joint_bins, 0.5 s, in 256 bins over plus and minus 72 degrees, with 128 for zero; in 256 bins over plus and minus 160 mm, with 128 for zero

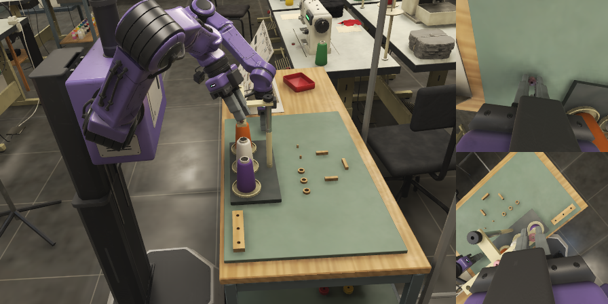R joints 149 28 63 132 82 93 -87, 370 -102 1091, 40 -24 -89, -52 -86 0, 17. L joints 107 53 48 109 71 71 -149, 462 252 833, 0 0 -100, -3 -100 0, 16. Torso joints 756. Base. Camera 343 -995 1589, -2 82 -57, 100 -3 -8

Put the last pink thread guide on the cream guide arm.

128 128 128 128 128 128 128 0 128 128 128 128 128 128 128 0 128 128 128 128
